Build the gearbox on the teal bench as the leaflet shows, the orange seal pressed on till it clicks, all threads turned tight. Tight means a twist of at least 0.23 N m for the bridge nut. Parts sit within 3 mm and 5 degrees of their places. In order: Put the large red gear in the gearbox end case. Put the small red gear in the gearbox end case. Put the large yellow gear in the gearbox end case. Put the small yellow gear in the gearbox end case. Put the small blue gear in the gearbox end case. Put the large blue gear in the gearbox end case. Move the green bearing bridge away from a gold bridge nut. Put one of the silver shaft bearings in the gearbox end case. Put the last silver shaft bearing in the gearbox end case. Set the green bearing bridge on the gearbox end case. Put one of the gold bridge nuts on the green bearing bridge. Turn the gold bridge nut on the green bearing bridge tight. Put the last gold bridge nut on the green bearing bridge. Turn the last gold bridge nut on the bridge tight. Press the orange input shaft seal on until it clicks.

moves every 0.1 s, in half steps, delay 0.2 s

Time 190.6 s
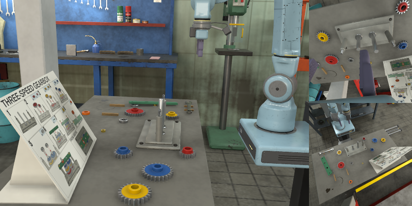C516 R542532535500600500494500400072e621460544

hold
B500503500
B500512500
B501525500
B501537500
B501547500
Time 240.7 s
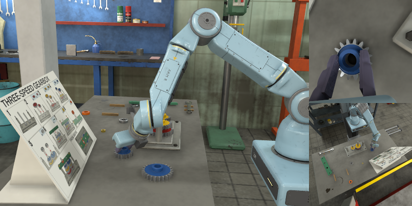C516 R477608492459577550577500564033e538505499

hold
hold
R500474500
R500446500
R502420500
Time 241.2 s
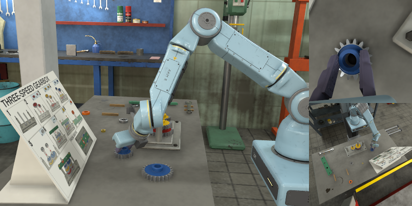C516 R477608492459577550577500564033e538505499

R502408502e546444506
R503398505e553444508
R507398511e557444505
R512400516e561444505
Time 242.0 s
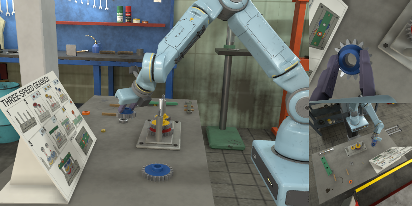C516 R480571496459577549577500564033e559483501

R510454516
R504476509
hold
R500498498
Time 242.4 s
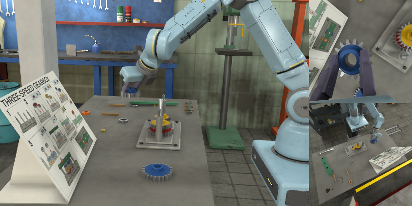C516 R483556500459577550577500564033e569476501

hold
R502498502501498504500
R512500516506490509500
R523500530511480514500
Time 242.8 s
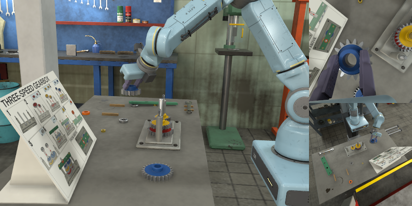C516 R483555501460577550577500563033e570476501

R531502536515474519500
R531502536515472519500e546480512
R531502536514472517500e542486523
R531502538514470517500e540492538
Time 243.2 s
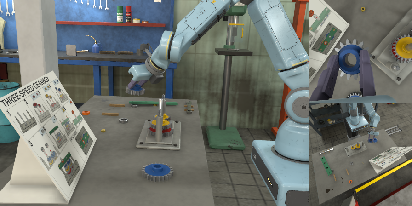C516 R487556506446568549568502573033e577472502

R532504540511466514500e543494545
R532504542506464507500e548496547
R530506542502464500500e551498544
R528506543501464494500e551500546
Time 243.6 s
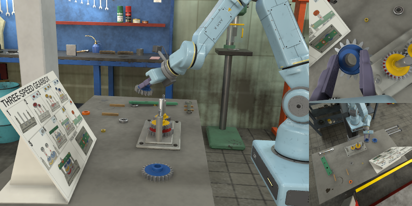C516 R494557514428557541550501587033e586470509

R524506542497466488500e550504548
R523506540497466486500e546508549
R520508534496466484500
R515508529498466484500
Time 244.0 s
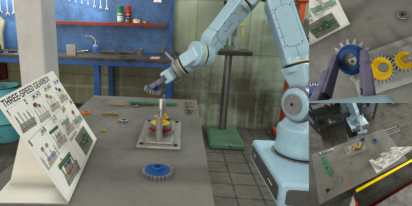C516 R501558523423560521525500597033e597470519

R512510526500466482500
R509512523500468482500
R508516519501474485500
R507518515499480488500
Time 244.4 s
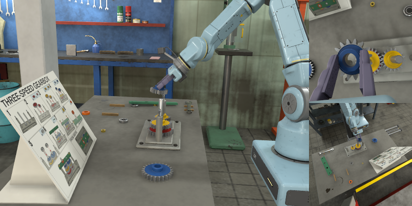C516 R505561530429570500500499600033e603472527

R504512507
hold
R502498500500500500500
hold
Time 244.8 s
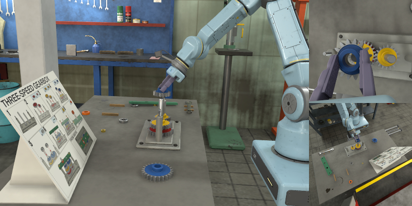C516 R506564533436576490485500599033e602474531

R500498500
hold
hold
Re493494487
hold
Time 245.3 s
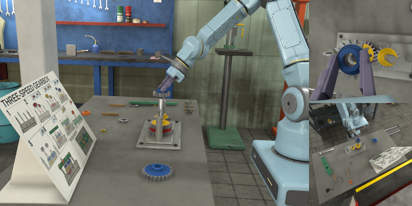C516 R506564533436576490485500599033e602474531

Re492494481
hold
Re489492478
Re486490474
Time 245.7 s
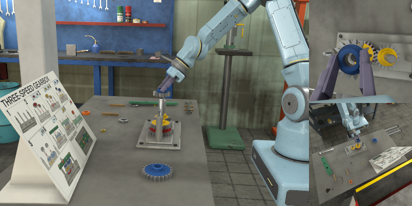C516 R506564533436576490485500599033e601473528

Re486492476
Re488494476
Re486494474
R500498500e486492473
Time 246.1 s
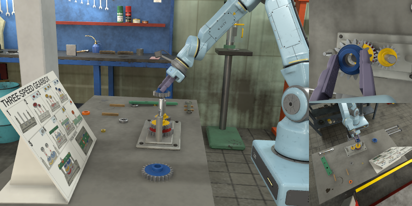C516 R506564533436576490485500599033e598471524

Re483494471
Re483494471
Re483494471
hold
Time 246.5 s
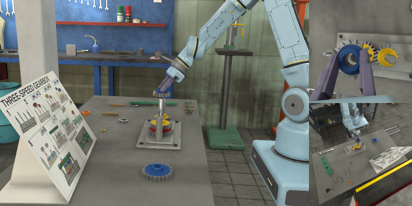C516 R506564533436576490485500599033e595470518

hold
hold
hold
R498508498500490500500
R498516498500480500500
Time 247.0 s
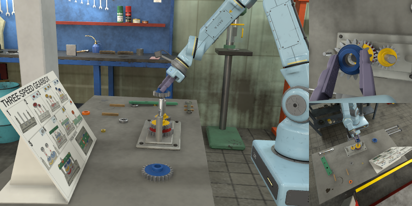C516 R506564533436576490485500599033e593469514

R498520500500484500500
R500518500500492500500
R500520498
R500524500
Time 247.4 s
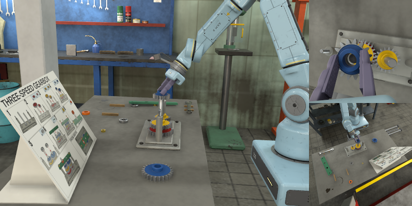C516 R506567533437577485476500597033e591471518

R500530502
R502540500
R502548502
R502554502
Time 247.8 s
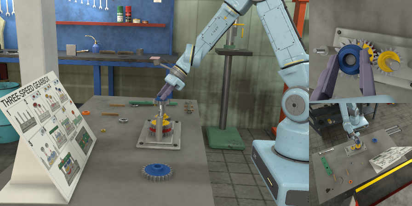C516 R505572533438577484474500597033e589474523

R500544502e493534549
R500532502e492524528
R500526502e487516515
R502522502e487510507
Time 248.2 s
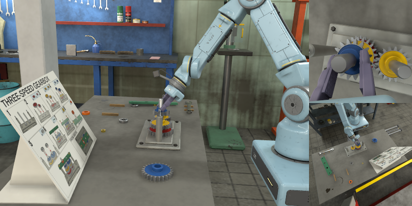C516 R505584533438577483474500597033e588481534

R502514502e490506502
Re496502499
hold
hold
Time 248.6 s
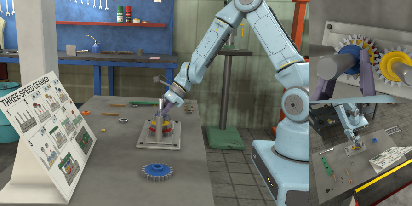C516 R505588533438576483474500597033e585484537

R500498502502500500510
hold
R500500500500500500500
hold
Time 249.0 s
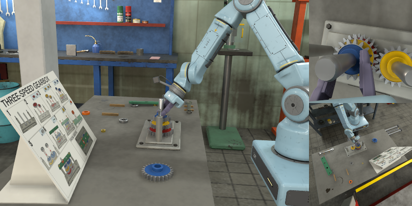C516 R506589533438577484474499597036e585483536

hold
hold
R500498502
R501494504
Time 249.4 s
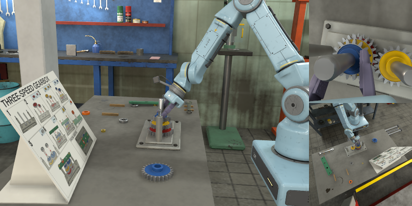C516 R506589533438577484474499597043e585483536

R512480506
R524468505e535478490
R545470490500492500500
R556482469500484500500
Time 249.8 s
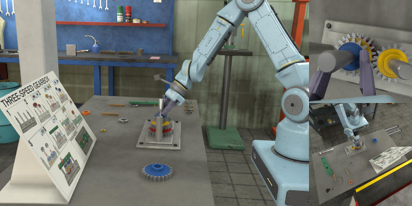C516 R507586534438577484474499597043e587482536

R545504436500476500500
R525520410500468500503
R504526401500462500503
R490520404500462500500e463518507
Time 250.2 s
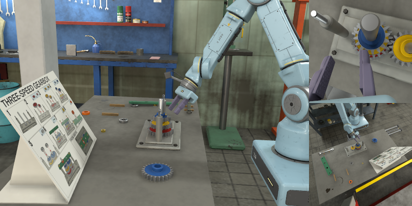C516 R517584524441577476461499592043e594477532

R481516408498462498500
R476512411498462498500
R474510412500464500500
R470510415500464500500
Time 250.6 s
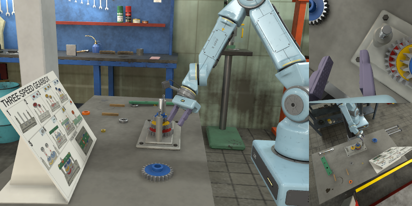C516 R514588503450577459436500577046e586481533

R468510415500462500500
R468510413500462500500
R467510409500464500500
R466514407500464500500
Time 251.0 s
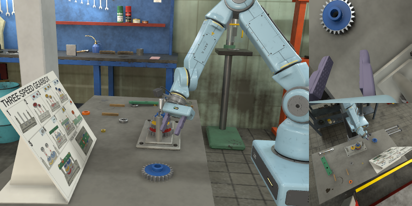C516 R507590484464577447417499556046e572483526

R468524407500468498500
R473530416500476500500
R481534435500486500500
R490532457
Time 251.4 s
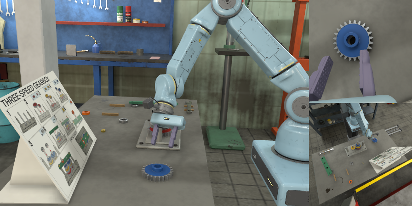C516 R500594465478577440406500534046e558489515

R496520481
R499506494
hold
hold
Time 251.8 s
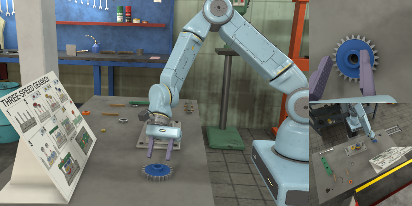C516 R498600457481577439405500530046e550494511

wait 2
R500518502
R501538504
R501540504
R504530501
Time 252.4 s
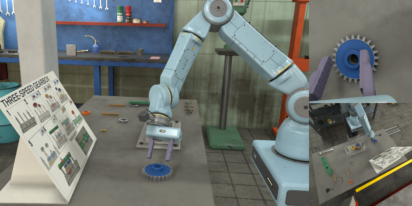C516 R498601457481577439405500530046e549496511

R504516501
hold
R500500500
R500500500500500500478
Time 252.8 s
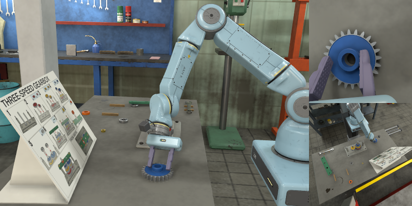C516 R499608457481577439405500530046e546501515

hold
hold
hold
hold
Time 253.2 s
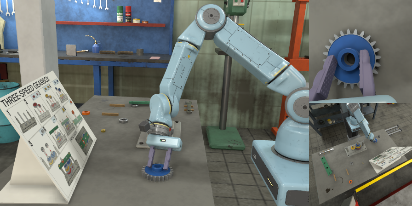C516 R499608457481577439405500530038e546502515

hold
hold
hold
R500472502
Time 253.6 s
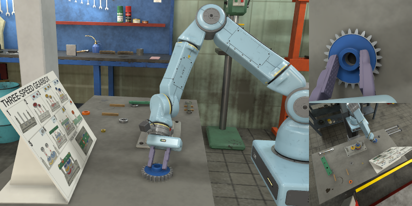C516 R499608457481577439405500530034e546502515

R502442508500502500500e536454488
R508418525498512500500e560434492
R512408551498522500500e577424497
R516412570500528500500
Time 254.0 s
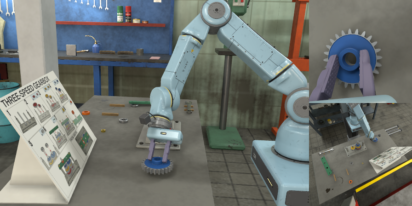C516 R499600458480577440405500532033e550497514

R519422584500532500500
R519436592498536500500
R518442596498538500500
R516448599500536500500
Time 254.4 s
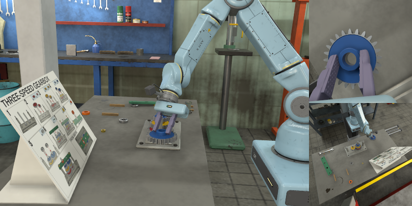C516 R503583474467577445414500552033e567481513

R517452601500536500500
R515454603500538500500
R516458605498540500500
R514462606498538500500
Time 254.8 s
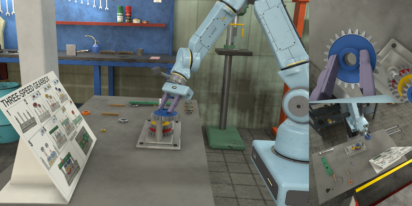C516 R507572496453577457432500573033e583472512

R513466610500538500500e535490502
R511470610500536500500
R509474613500536500500
R507484613500534500500
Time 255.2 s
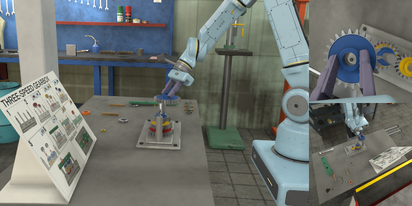C516 R510565516443577470453500588033e592468511

R503494612500530500500
R492520600498524500500
R483542580498518500500
R482550545500510500500
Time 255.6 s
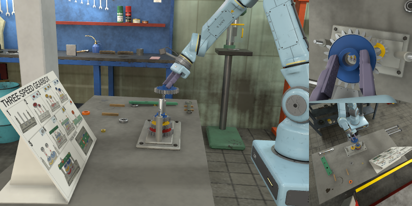C516 R511563544437577486478500598033e594469515

R488544517
R494524499
hold
hold
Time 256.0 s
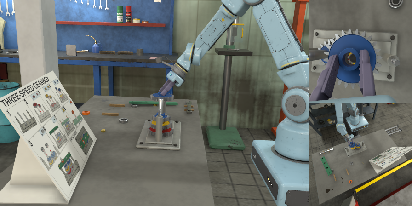C516 R508573552437577491485500599033e588475525

hold
R503508497
R505516495500498502500
R503520497e503512524
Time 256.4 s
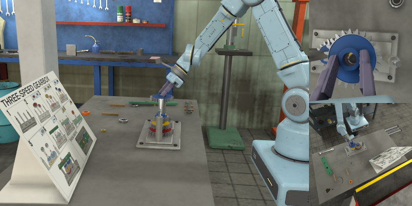C516 R507573552437577490484499599033e588476526

R504518499e501514522
R502524500e498516525
R502532498e495520530
R502532500e495522530
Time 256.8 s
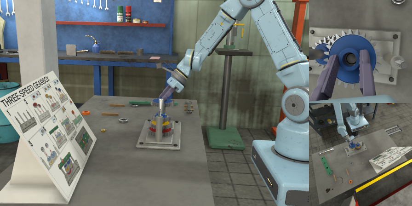C516 R508578552436576490484499599033e588478530

R502526500e498520525
R502522500e499518521
R502518500e499516521
R502510498
